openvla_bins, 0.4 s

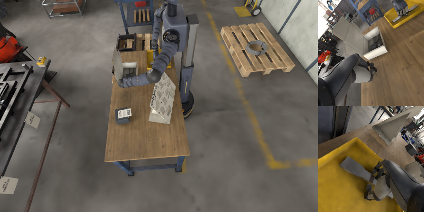R -6 -483 1804, 5 52 85, 13 84 -53, 22, tips 17 21 107, 17 73 107, 6 44 74, -10 40 66, -21 39 60. L -282 -160 1427, 6 52 85, 29 81 -52, 0, tips 34 -65 101, 20 -42 63, 5 -41 64, -10 -37 59, -22 -38 54. Base. Camera 1280, -6 -52 -85

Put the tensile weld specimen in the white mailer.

128 128 128 128 128 128 34 129 129 128 129 124 127 128 128 128 128 128 128 128 128 128 128 128 128 128 128 128 0 128 128 128 128 128 128 128 128 128 128 128 128 128 128 128 128 128 128
